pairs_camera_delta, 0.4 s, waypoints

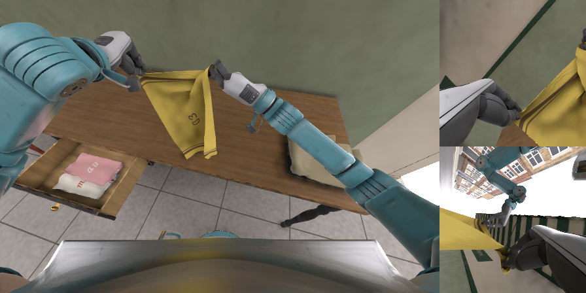R -9 -205 392, -55 -73 41, -61 1 -79, 0, tips 18 42 125, 22 53 126, 3 44 122. L -213 -203 392, -1 4 100, 0 100 -4, 0, tips 15 -44 124, 22 -50 126, 4 -46 125. Base. Head 0 55. Camera 1397, 0 -57 -82

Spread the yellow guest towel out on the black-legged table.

R: position x=-27 y=-6 z=+8 rotation rx=+0.0 ry=+0.1 rz=+0.0 thumb thumb_x=+3 thumb_y=+40 thumb_z=-23 index index_x=-5 index_y=-30 index_z=-16 middle middle_x=+2 middle_y=-6 middle_z=-4 | L: position x=-27 y=-7 z=+8 rotation rx=+0.0 ry=-0.1 rz=+0.0 thumb thumb_x=+6 thumb_y=-35 thumb_z=-20 index index_x=-4 index_y=+27 index_z=-15 middle middle_x=+1 middle_y=+12 middle_z=-7 | base forward=+0 left=+0 turn_left=+0.0
